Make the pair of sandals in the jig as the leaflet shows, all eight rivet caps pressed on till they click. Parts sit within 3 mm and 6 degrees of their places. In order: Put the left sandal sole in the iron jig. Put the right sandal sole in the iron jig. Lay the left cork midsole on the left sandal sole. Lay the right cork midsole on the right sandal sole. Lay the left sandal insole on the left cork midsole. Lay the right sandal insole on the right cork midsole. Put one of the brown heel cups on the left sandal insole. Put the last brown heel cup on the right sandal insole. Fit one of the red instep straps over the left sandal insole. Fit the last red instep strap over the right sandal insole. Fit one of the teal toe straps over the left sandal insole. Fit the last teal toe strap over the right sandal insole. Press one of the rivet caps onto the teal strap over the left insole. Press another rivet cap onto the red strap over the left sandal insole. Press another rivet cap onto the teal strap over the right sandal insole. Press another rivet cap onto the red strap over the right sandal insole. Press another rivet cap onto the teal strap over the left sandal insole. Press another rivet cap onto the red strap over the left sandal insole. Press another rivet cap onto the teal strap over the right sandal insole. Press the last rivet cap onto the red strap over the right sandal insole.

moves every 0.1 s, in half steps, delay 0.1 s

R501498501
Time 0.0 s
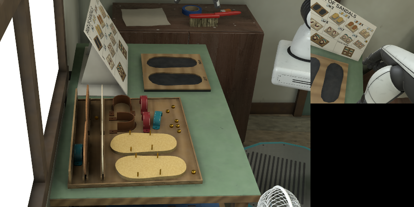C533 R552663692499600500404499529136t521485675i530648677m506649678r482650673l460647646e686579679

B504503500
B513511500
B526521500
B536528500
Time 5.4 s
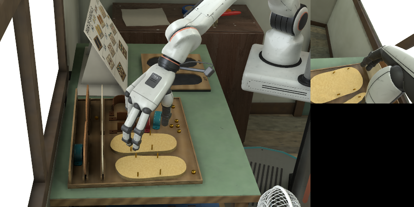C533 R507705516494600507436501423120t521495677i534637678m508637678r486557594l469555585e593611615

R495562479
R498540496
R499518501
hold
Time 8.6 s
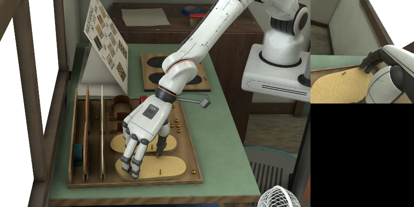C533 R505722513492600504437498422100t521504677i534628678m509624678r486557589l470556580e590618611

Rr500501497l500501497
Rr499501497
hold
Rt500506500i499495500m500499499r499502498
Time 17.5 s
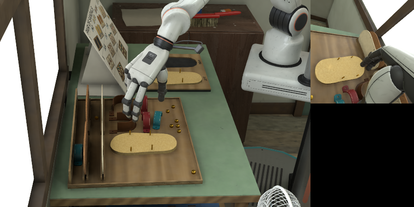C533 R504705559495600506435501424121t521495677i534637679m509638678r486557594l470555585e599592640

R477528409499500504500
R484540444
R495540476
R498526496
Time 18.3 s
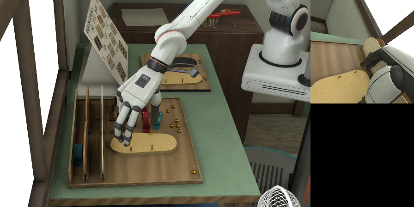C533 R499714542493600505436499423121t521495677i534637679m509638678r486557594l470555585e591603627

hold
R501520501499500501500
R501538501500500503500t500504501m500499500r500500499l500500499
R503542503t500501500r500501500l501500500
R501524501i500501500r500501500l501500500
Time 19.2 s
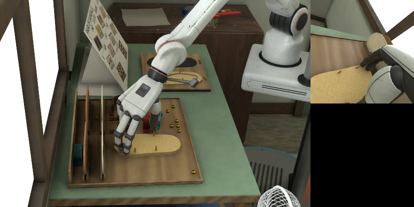C533 R499722542492600505436499423115t522500677i533636679m509636678r486557591l470556582e589606625

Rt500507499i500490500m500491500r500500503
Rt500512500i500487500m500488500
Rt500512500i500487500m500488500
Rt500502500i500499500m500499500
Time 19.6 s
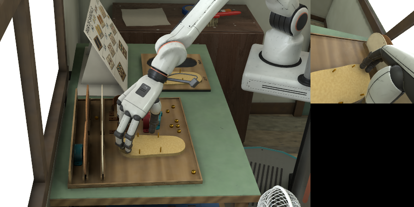C533 R499722542492600505436499423094t522509677i533624678m509625678r486557594l470555585e589606625

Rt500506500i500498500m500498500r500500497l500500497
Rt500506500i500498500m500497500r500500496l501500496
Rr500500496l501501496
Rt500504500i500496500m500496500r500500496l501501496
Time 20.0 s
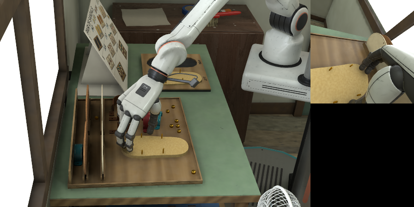C533 R499722542492600505436499423085t522515677i533621678m509621678r486557591l470556582e589606625

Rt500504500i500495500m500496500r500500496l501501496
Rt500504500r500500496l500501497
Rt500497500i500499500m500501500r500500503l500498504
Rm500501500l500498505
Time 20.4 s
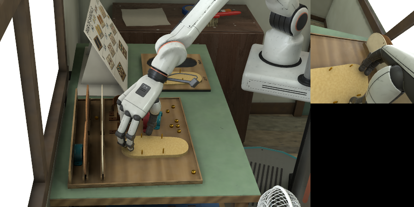C533 R499722542492600505436499423074t522520677i533617678m509616678r486557586l470557577e589606625

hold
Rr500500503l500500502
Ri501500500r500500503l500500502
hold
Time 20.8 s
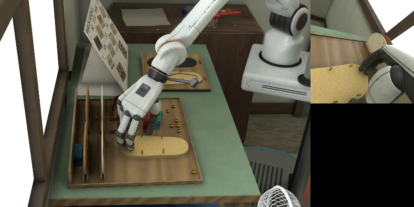C533 R499722542492600505436499423079t522516677i533617678m509617678r486557592l470555583e589606625

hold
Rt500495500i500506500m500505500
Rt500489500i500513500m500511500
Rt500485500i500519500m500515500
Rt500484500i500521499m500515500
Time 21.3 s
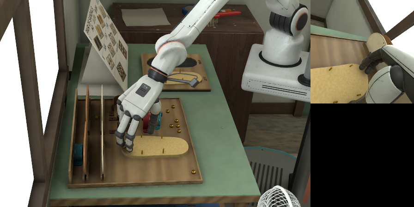C533 R499722542492600505436499423096t522508677i534627678m509625678r486557593l469555584e589606625

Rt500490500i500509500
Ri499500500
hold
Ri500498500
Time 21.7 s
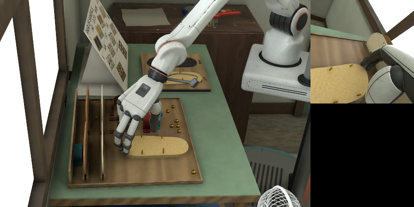C533 R499722542492600505436499423121t521495677i534638678m509637678r486557593l469555584e589606625

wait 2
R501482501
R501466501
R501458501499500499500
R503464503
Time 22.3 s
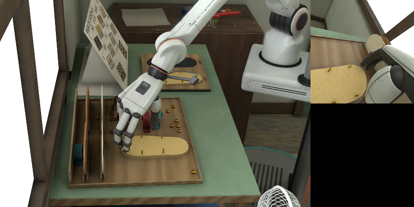C533 R499719542492600505436499423121t521495677i534638678m509637678r486557593l469555584e590605626

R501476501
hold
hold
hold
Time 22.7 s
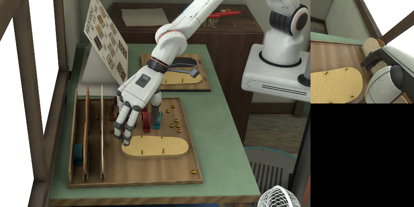C533 R499714542493600505436499423121t521495677i534638678m509637678r486557593l469555584e591603627

hold
R525482494500502500500
R546470483500506500500
R548486482
R536518488
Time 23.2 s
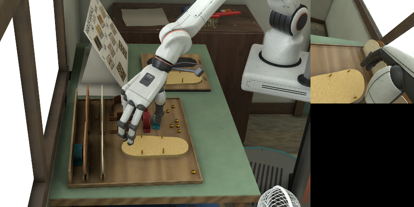C533 R504711540493600504434499425121t521495677i534638678m509637678r486557593l469555584e595601627

R518522495501502499500
R508508500
hold
hold
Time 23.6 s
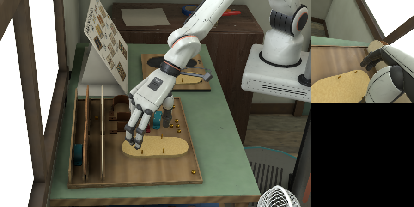C533 R508714538493600505433499426121t521495677i534638678m509637678r486557593l470555584e596601626

hold
R501520501499500501500t500503500i500497500m500498500
R501540501500500503500l501501500
R503540503t500501500
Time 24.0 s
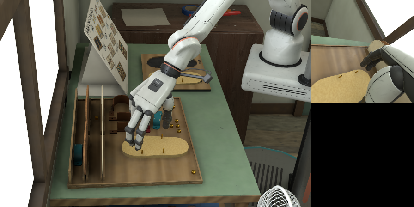C533 R508717538493600505433499426117t522497677i534636678m509636678r486557593l470555584e596601626

R501526501t499500500m500499500
hold
R500502503
hold
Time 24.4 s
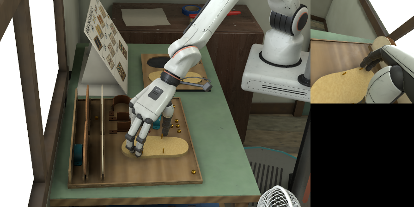C533 R508722538492600505433499426116t521498677i534635678m509635678r486557593l470556584e594603624

Rt500502500i500497500m500497500
Rt500508500i500491500m500492500
Rt500511500i500487500m500488500
Rt500511500i500487500m500488500
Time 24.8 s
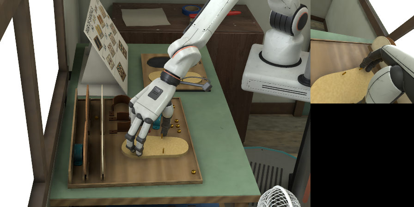C533 R508722538492600505433499426105t521502677i534629678m509629678r486557593l470556584e594603624

Rt501501500i500499500m500501500
Rt501504501i499497501m500503500r499500498l500500498
Rt501505501r499500496l500500496
Rt500507500i499495500m500498499r500500496
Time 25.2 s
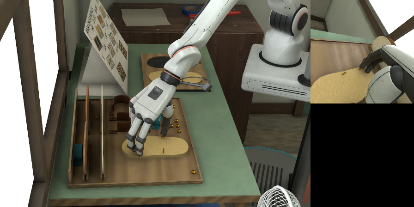C533 R508722538492600505433499426102t521503677i534628678m509626678r486557591l470556582e594603624

Ri500495500m500498500r500500496l501501496
Rr500501496l501501497
Rr500501496l501501497
Rt501506501r500501497l500501497
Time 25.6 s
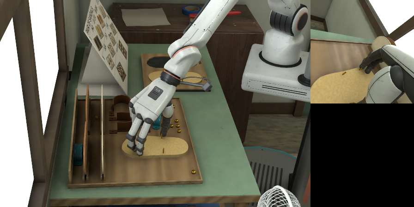C533 R508722538492600505433499426100t521504676i534627678m509624678r486557586l470557578e594603624

hold
Rr499502498
hold
R501494501
R501480501
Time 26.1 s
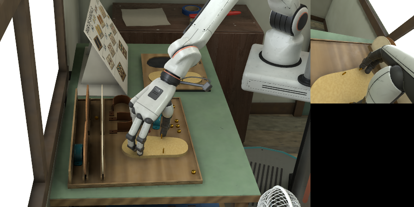C533 R508722538492600505433499426099t521505677i534627678m509624678r486559583l469558576e594603624

R503462503
R503440511
R505430527
R507432562
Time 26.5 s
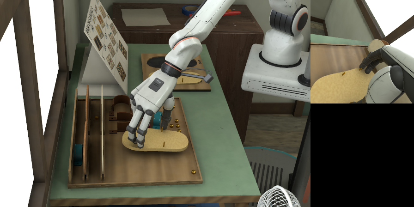C533 R509711541492600505433498426098t521506677i534627678m509624678r486559583l469558576e598598628

R512446597499500499500
R514464621498500496500
R516478628
R516492628500498494500
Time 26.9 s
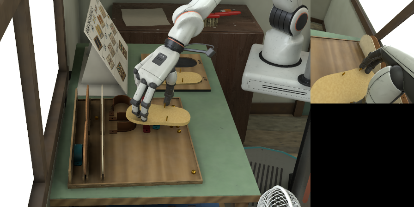C533 R511703561492600504433497426098t521506677i534627678m509624678r486559583l469558576e604590639

R516496628500498494500
R514498630498500493500
R516498631
R516498631500500494500
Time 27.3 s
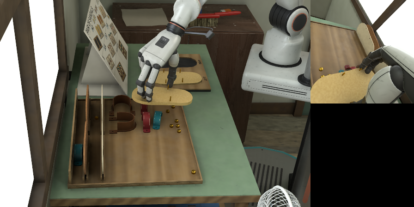C533 R514703588494600502433497425098t521506677i534626678m509624678r486559583l469558576e612583653

R517500630500498494500
R516500631501498493500
R516500631501500493500
R516500631500500494500
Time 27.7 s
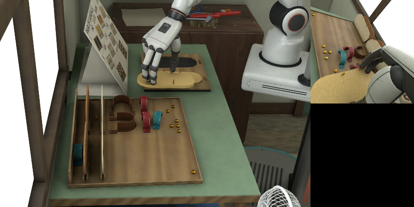C533 R518702619497600500434498425097t521506677i534626678m509624678r486559583l469558576e620580664

R517500633498500493500
R516498631
R517500630501500493500
R516500631501500493500
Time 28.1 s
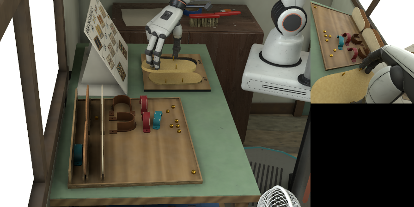C533 R521702643499600498434498425097t521506677i534626678m509624678r486559583l469558576e623579668

R514502630501500493500
R516508631501500493500
R516516626
R514532610501500496500
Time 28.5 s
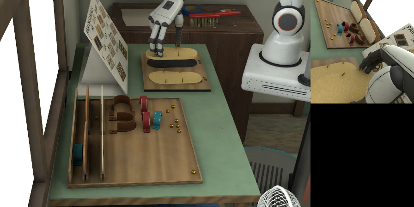C533 R524703670502600497434499425097t521506677i534626678m509624678r486559583l469558576e621580673

R512546586
R507550551
R505542518
R503524503
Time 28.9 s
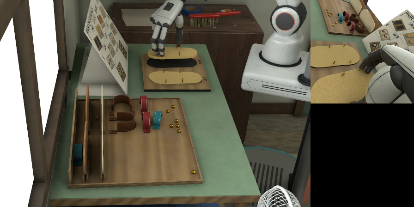C533 R526713686503600496434499425097t521506677i534626678m509624678r486559583l469558576e613583680

hold
hold
hold
R503498500
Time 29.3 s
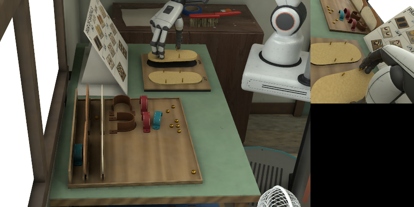C533 R526715686504600498434501425097t521507677i534626678m509624678r486559583l469558576e611584681

Rt499504500i500496500m500499500r500501499
R503500500
R501508501
R501516501t501504500i500496500
R501522501
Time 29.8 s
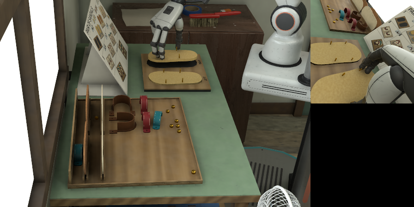C533 R526716686504600498434501425096t520507677i534625678m509623678r486560583l469558575e611584681

R503522500i499495500m500499500
R503516500
R501510501
R501508501
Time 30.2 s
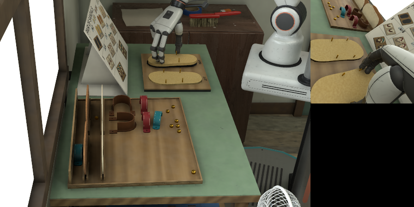C533 R526721686504600497434501425096t521507677i534625678m509623678r486560583l469558575e608585683

R500504503
R501504501t501505500m500499500
R500504500
hold
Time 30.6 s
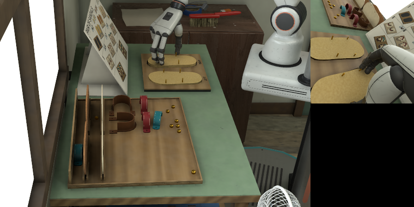C533 R526722686504600498434501425095t521507677i534624678m509623678r486560583l469558575e606586684

R501500501501500499500
hold
R503500500
Rt500505500i500496500
Rt500502500i500498500
Rt500500501i500500501m500501500
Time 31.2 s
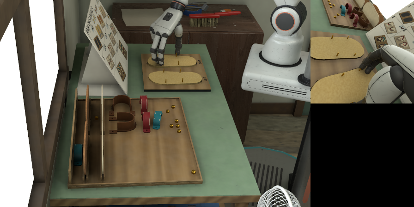C533 R526723686503600498434500425097t521505677i534626678m509622678r486560583l469558575e606586684

Rt500499500i500501500m500502500
Rt500499500i500501500m500503500
Rt500499500i500501500m500504500
Rt501497500i500503500m500506500
Rm500506500
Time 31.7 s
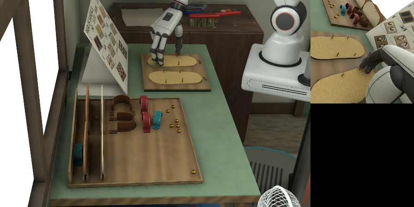C533 R526723686504600498434501425103t520502677i534629678m509624677r486560583l469558575e606586684

Rt500497500i500503500m500507501r500500501l500500501
R500498500t500495500i500506500m500513501r500499503l500499502
R501492499t500503500i500497500m500499501r500497511l501498509
R501472496t500511500i500489500m500489500l501498508
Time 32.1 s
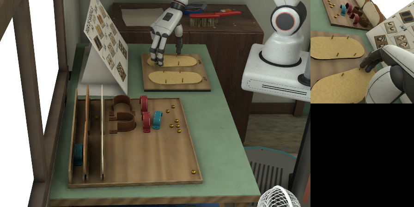C533 R526722686504600498434501425117t521497677i534634678m509635678r486559585l469557577e607586683

R495450487m500489500
R483440457501500499500t500511500i500489500m500490500
R470442422500502494500t500511500i500488500m500489500
R459454398500502492500t500510500i500488500m500488500
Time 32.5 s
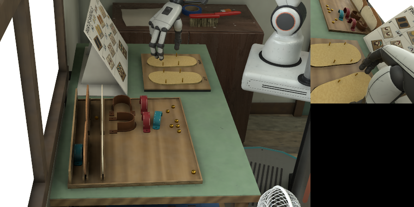C533 R523712680505600498434502425087t521511677i534619678m509620678r486557594l470555584e612583677

R453466387501504490500t500510500i500488500m500487500
R450476381501506487500t500510500i500488500m500487500
R452480380500510486500t500510500i500487500m500487500
R450482381501512487500t500510500i500487500m500487500
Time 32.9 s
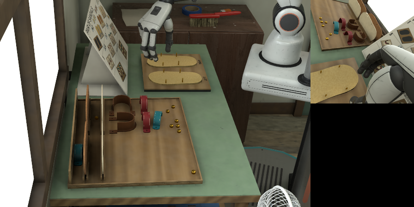C533 R513705655515599500432510428056t521525677i534602678m509602678r486557594l470555584e607584670

R450482381504512490500t500510500i500487500m500487500
R450482378505514491500t500511500i500494500m500494500
R452482380504518493500t500511500i500495500m500495500
R453482381503520497500t500500499m500498499
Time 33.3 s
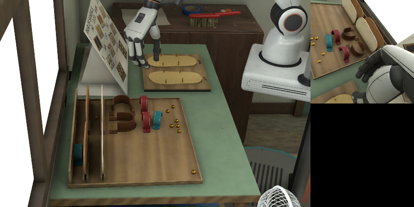C533 R504702632524597502427519434032t521536677i534589678m509589678r486557594l470555584e601587664

R455482382503520500500t501507498i499494499m500494498r500500498l500500499
R455482382501520501500t500502500i500500499m500499500r500501500l501500500
R453482381502522504500t500503501i500501500r500500501
R453482381499524507500t500502501m500502501r500500501l500500501
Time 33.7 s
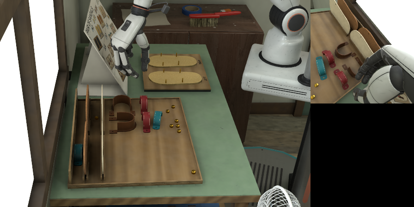C533 R493698603527596500418524448021t522543676i534586678m509586678r486557593l470555584e591593651

R455482379497524509500t500507498i499497499m500497498r500500499l500500499
R456482384493524510500t500502500i500500499m500501500r500500499l500500501
R456482384492524512500i500501500r500500501l501500500
R456482386488526513500r500500501
